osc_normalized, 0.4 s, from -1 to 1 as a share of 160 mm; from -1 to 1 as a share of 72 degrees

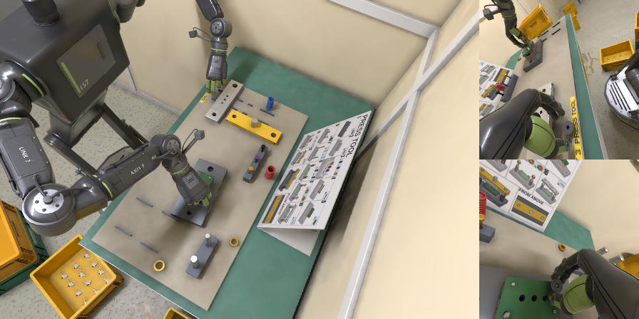R 509 -115 86, 1 0 -100, 95 -33 1, 17, tips 14 30 124, 24 61 126, 6 62 125, -10 43 56, -22 42 51. L 303 329 45, 0 0 -100, -34 94 0, 36, tips 15 -21 125, 24 -72 126, 6 -72 125, -10 -40 66, -21 -39 60. Base. Camera 719 -380 972, -16 44 -88, 89 46 7

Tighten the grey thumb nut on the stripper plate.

[0.003, 0.000, 0.000, 0.000, 0.004, -0.005, 0.59, -0.042, -0.120, 0.032, 0.012, 0.081, 0.025, -0.004, 0.058, 0.020, 0.000, 0.000, 0.000, 0.000, 0.000, 0.000, 0.000, 0.000, 0.000, 0.000, 0.000, 0.000, 0.25, 0.000, 0.000, 0.000, 0.000, 0.000, 0.000, 0.000, 0.000, 0.000, 0.000, 0.000, 0.000, 0.000, 0.000, 0.000, 0.000, 0.000, 0.000]
